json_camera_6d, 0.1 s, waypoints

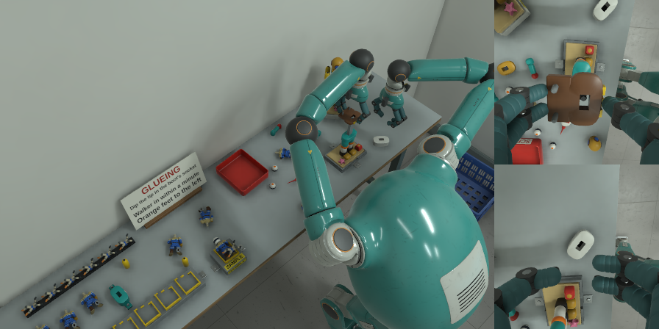R 499 -161 1803, 4 60 80, 65 59 -48, 29, tips 0 -24 130, 12 23 131, -12 22 130. L 351 -170 1689, 3 60 80, 67 58 -46, 58, tips 0 36 145, 12 -38 146, -12 -38 146. Base. Camera 1475, -3 -60 -80
{"right": {"position": [0.499, -0.161, 1.803], "rotation": [0.762, -0.536, 0.364, 0.646, 0.592, -0.482], "gripper": 0.029, "thumb": [0.000, -0.024, 0.130], "index": [0.012, 0.023, 0.131], "middle": [-0.012, 0.022, 0.130]}, "left": {"position": [0.351, -0.170, 1.689], "rotation": [0.746, -0.548, 0.380, 0.666, 0.584, -0.465], "gripper": 0.058, "thumb": [0.000, 0.036, 0.145], "index": [0.012, -0.038, 0.146], "middle": [-0.012, -0.038, 0.146]}, "base": [0.000, 0.000, 0.000]}

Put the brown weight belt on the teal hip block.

{"right": {"position": [0.499, -0.161, 1.803], "rotation": [0.756, -0.546, 0.361, 0.653, 0.590, -0.475], "gripper": 0.030, "thumb": [0.000, -0.025, 0.130], "index": [0.012, 0.024, 0.131], "middle": [-0.012, 0.022, 0.130]}, "left": {"position": [0.351, -0.163, 1.699], "rotation": [0.746, -0.547, 0.379, 0.665, 0.579, -0.472], "gripper": 0.043, "thumb": [0.000, 0.027, 0.143], "index": [0.012, -0.030, 0.146], "middle": [-0.012, -0.030, 0.146]}, "base": [0.000, 0.000, 0.000]}
